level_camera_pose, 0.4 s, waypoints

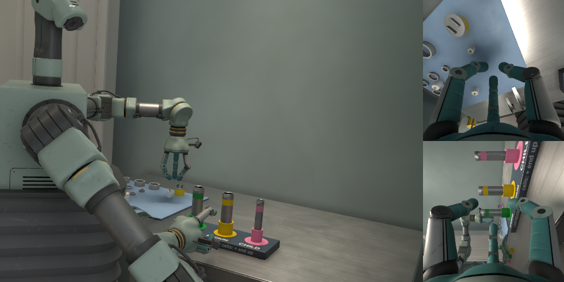R 17 424 1263, 45 0 89, -45 87 22, 61, tips 0 -39 146, 33 19 146, -33 19 146. L -101 414 1744, 0 100 0, 88 0 -47, 23, tips 0 20 147, 17 -9 147, -16 -10 147. Base. Camera 520, 1 16 99, 100 -8 0
R504606566545500589455587522061t500500500i500500500m500500500 L475604686500600500588500453023t500500500i500500500m500500500 B500500500

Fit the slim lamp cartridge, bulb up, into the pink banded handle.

R504606566545500589455587522062 L470614701500600501593500464023i500499500
